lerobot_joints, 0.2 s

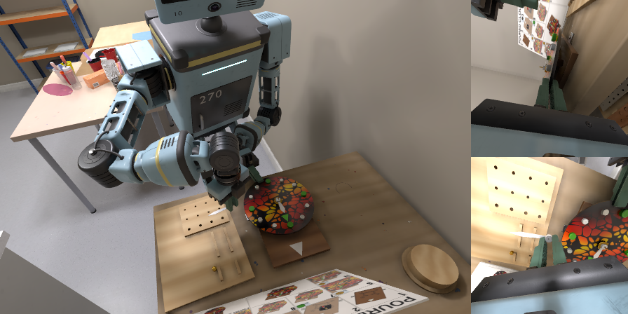R joints 97 41 -74 104 -100 98 45, 489 -196 101, 0 0 -100, -27 96 0, 12. L joints 24 4 -64 104 -80 -61 -13, 414 -47 34, 100 -8 0, 0 -1 -100, 6. Torso joints 448. Base. Camera 873 -361 685, -65 33 -69, 51 85 -8
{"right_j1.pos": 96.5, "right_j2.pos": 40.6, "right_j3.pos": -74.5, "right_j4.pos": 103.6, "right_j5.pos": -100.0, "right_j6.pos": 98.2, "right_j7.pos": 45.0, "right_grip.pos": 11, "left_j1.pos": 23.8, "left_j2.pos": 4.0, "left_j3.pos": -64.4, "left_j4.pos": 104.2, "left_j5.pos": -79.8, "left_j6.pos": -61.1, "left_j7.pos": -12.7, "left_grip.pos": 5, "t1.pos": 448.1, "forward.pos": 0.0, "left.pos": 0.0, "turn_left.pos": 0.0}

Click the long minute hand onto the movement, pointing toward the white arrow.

{"right_j1.pos": 98.0, "right_j2.pos": 33.8, "right_j3.pos": -76.0, "right_j4.pos": 99.4, "right_j5.pos": -100.2, "right_j6.pos": 97.6, "right_j7.pos": 23.8, "right_grip.pos": 0, "left_j1.pos": 23.8, "left_j2.pos": 4.0, "left_j3.pos": -64.4, "left_j4.pos": 104.3, "left_j5.pos": -79.5, "left_j6.pos": -61.1, "left_j7.pos": -12.6, "left_grip.pos": 0, "t1.pos": 448.0, "forward.pos": -0.1, "left.pos": 0.0, "turn_left.pos": 0.0}
